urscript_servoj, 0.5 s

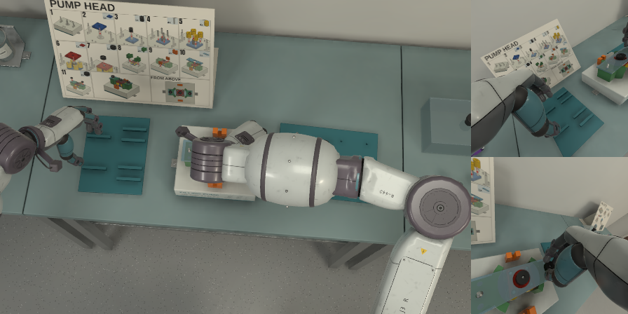R joints 148 20 -101 109 80 -104 128, 698 26 138, 1 0 -100, 71 -70 0, 15, tips 16 40 152, 34 73 153, 8 77 155. L joints -8 99 54 111 101 -59 18, 680 413 155, -6 -20 -98, -97 24 0, 66, tips 21 -14 154, 34 -101 155, 9 -101 155. Torso joints 292. Base. Camera 250 21 1437, 32 2 -95, 8 -100 1
servoj([2.5822, 0.3519, -1.7597, 1.8949, 1.3983, -1.8214, 2.2386]) # right
rq_move(223) # right
set_thumb([0.016, 0.040, 0.152]) # right
set_index([0.034, 0.073, 0.153]) # right
set_middle([0.008, 0.077, 0.155]) # right
servoj([-0.1433, 1.7262, 0.9476, 1.9358, 1.7546, -1.0259, 0.3156]) # left
rq_move(113) # left
set_thumb([0.021, -0.014, 0.154]) # left
set_index([0.034, -0.101, 0.155]) # left
set_middle([0.009, -0.101, 0.155]) # left
set_torso([0.292])
set_base([0.000, 0.000, 0.0000])

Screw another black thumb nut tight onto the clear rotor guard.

servoj([2.5819, 0.3531, -1.7576, 1.8909, 1.4138, -1.8339, 2.2525]) # right
rq_move(243) # right
set_thumb([0.019, 0.039, 0.152]) # right
set_index([0.035, 0.072, 0.153]) # right
set_middle([0.008, 0.078, 0.155]) # right
servoj([-0.1409, 1.7250, 0.9487, 1.9404, 1.7520, -1.0279, 0.3201]) # left
set_index([0.034, -0.102, 0.155]) # left
set_base([0.000, 0.000, 0.0002])
